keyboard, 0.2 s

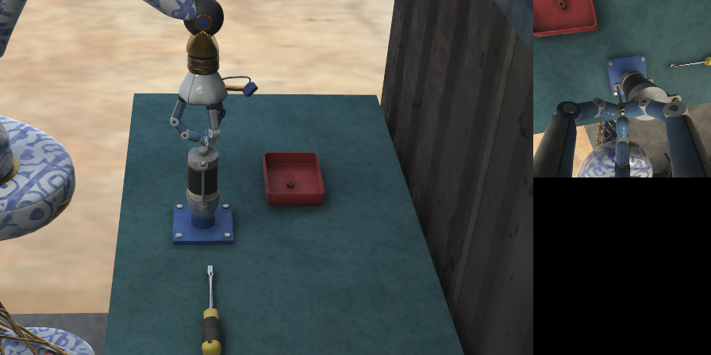R -83 933 1466, 1 99 -12, -55 -10 -83, 10, tips 0 -13 133, 12 6 133, -11 7 132. Base. Camera 1113, 3 57 82, 100 -4 0

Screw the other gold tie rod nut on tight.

> q25 j3 z2
